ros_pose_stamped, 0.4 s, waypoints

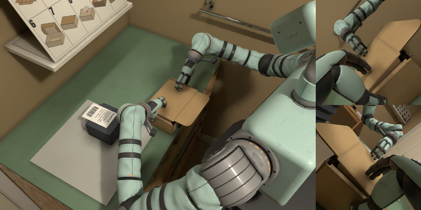R 451 -117 899, -5 34 -94, -18 92 35, 57, tips 12 4 104, 18 73 105, 3 74 105. L 416 64 904, 8 -33 -94, -17 92 -34, 57, tips 13 -5 105, 17 -73 105, 3 -75 105. Base. Camera 4 512 1695, 43 -46 -77, -70 -71 3
right_pose: {position: {x: 0.4507, y: -0.1165, z: 0.8989}, orientation: {x: 0.093, y: -0.980, z: -0.175, w: 0.007}}
right_gripper: {position: 0.0566}
right_thumb: {thumb_x: 0.0124, thumb_y: 0.0043, thumb_z: 0.1041}
right_index: {index_x: 0.0178, index_y: 0.0731, index_z: 0.1049}
right_middle: {middle_x: 0.0033, middle_y: 0.0739, middle_z: 0.1052}
left_pose: {position: {x: 0.4163, y: 0.0639, z: 0.9037}, orientation: {x: -0.092, y: 0.981, z: -0.171, w: 0.026}}
left_gripper: {position: 0.0566}
left_thumb: {thumb_x: 0.0126, thumb_y: -0.0048, thumb_z: 0.1047}
left_index: {index_x: 0.0172, index_y: -0.0734, index_z: 0.1047}
left_middle: {middle_x: 0.0035, middle_y: -0.0746, middle_z: 0.1055}
base: {forward: 0.0000, left: 0.0000, turn_left: 0.000}

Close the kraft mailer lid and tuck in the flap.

right_pose: {position: {x: 0.4509, y: -0.1166, z: 0.8985}, orientation: {x: 0.093, y: -0.980, z: -0.175, w: 0.007}}
right_gripper: {position: 0.0563}
right_thumb: {thumb_x: 0.0121, thumb_y: 0.0049, thumb_z: 0.1045}
right_index: {index_x: 0.0178, index_y: 0.0731, index_z: 0.1059}
right_middle: {middle_x: 0.0031, middle_y: 0.0738, middle_z: 0.1053}
left_pose: {position: {x: 0.4322, y: 0.0620, z: 0.9358}, orientation: {x: -0.194, y: 0.975, z: -0.103, w: 0.003}}
left_gripper: {position: 0.0806}
left_thumb: {thumb_x: 0.0125, thumb_y: 0.0097, thumb_z: 0.1033}
left_index: {index_x: 0.0173, index_y: -0.0861, index_z: 0.1054}
left_middle: {middle_x: 0.0035, middle_y: -0.0887, middle_z: 0.1050}
base: {forward: -0.0001, left: 0.0000, turn_left: 0.000}
